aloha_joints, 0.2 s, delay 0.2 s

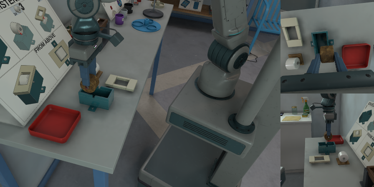R joints -62 23 -13 95 6 63 30, 374 397 113, 0 -1 -100, -29 96 -1, 35. Torso joints 378. Camera 10 794 515, 33 -68 -65, -86 -50 9
[-1.079, 0.401, -0.231, 1.661, 0.099, 1.099, 0.529, 0.32, 0.378]

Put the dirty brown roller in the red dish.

[-1.102, 0.628, -0.204, 1.325, 0.123, 1.205, 0.601, 0.23, 0.378]
